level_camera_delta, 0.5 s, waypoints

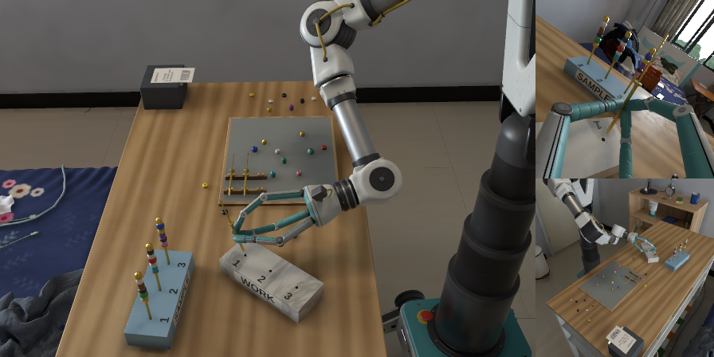R -85 826 774, -95 25 -21, -21 1 98, 2, tips 0 -8 200, 5 5 199, -5 5 199. Base. Camera 1729, -2 66 75, 100 4 0

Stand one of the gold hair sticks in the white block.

R506511501501500500498t500508497i494493497m507494497 B500500500
